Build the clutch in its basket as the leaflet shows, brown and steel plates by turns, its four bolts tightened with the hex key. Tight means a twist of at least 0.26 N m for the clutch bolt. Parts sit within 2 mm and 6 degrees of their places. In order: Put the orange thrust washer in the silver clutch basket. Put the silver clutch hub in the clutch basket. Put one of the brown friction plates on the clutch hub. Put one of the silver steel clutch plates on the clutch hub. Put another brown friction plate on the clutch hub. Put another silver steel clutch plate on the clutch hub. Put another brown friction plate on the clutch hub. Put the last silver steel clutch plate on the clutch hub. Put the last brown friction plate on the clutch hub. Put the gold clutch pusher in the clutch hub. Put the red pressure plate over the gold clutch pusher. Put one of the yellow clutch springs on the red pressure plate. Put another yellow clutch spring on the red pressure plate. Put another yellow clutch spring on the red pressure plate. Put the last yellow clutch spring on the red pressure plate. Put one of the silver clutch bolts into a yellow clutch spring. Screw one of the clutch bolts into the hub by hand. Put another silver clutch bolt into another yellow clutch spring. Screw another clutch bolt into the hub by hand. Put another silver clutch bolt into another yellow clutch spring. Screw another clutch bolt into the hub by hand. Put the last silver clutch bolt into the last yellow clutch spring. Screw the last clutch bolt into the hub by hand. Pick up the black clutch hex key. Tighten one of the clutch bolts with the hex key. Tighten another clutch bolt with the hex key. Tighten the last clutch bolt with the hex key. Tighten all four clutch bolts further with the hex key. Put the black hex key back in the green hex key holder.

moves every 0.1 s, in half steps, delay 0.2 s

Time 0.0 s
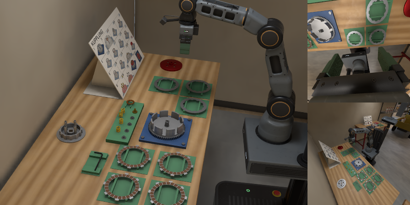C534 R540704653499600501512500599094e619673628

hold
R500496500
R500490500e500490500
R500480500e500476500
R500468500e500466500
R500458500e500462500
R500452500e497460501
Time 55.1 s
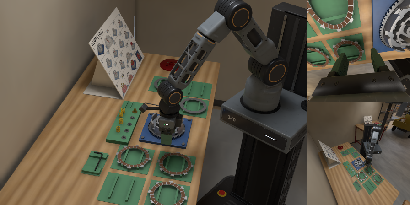C534 R521751554501600501520499598060e569637578

R496518399499502502500
R496518399
R496518399
R496518401498500499500
R498520406
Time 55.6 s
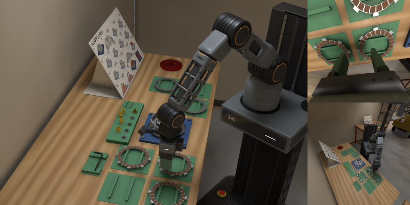C534 R521755529500600501521499598060e568645566

R498524418
R498530448
R499532478
R499520496
hold
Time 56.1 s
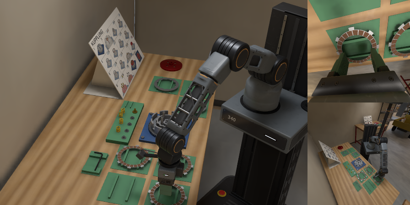C534 R520761506500600500521499598060e566658554

hold
hold
hold
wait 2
R500512500
R503524499500498500500
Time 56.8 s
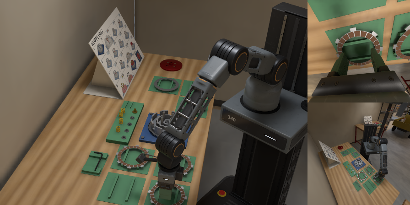C534 R520763505500600500521500598060e566660553

R503528499
R501522498500500500511
R500512500
hold
hold
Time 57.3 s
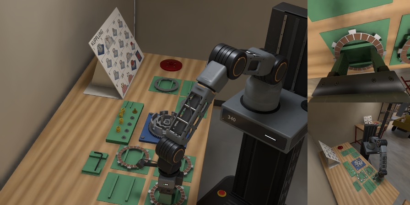C534 R520769505500600500521500598060e565664551

hold
hold
R502498501
R501482504
R500464513
R499458542
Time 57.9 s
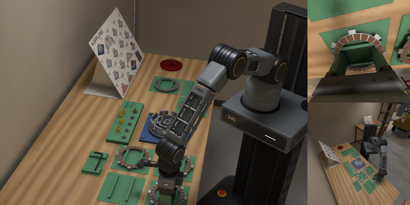C534 R521769505500600500521500598068e565664552

R501462573
R501468592
R502474599
R503478603
R503478603
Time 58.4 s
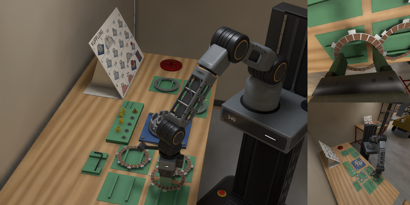C534 R521759522500600500521500598068e567648563

R501478603
R501478603
R501478603
R504478601
R502478601
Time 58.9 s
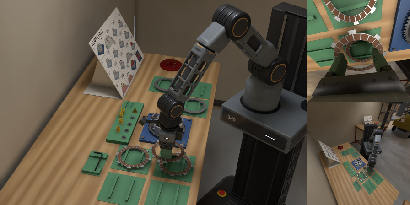C534 R521753550500600500521500598068e569637579

R501478603500498500500
R501478603
R501478603
R502478601
R501484596
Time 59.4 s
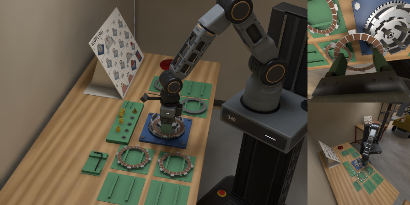C534 R522747576500600499520501598068e572631591

R500512570
R500540540
R500548517
R500538506
R499520502
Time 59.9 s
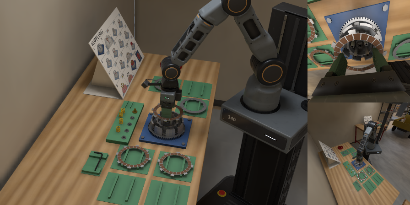C534 R522750597500600499520500598068e570631600

R498506499
hold
R500500500
hold
hold
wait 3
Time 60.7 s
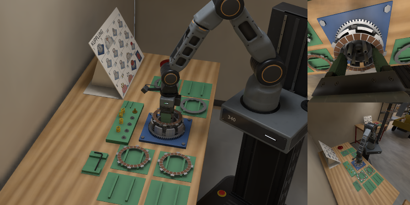C534 R522754597500600500520500598068e568633600

R500510500500502500500
R500520500
R498520499
R500516500
hold
R500502500
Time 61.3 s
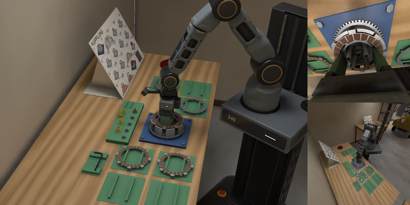C534 R522758597500600500521500598068e565635600

hold
hold
R500500500500500500490
hold
hold
R502500501500500500496
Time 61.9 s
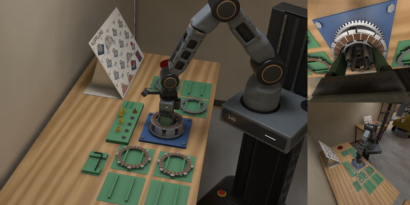C534 R522758597500600500521500598068e565635600

hold
R500500500
hold
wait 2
R500480500
R499458504
